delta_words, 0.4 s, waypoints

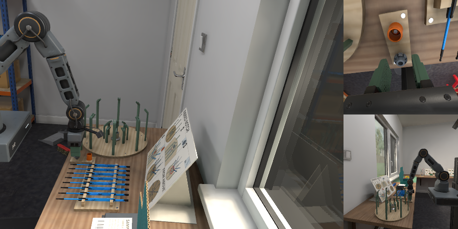R -334 622 968, 0 100 0, 15 0 -99, 40. Base. Camera 664, 5 38 92, 99 -13 0

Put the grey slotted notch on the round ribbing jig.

R down 10 tipaway 0 B500500500
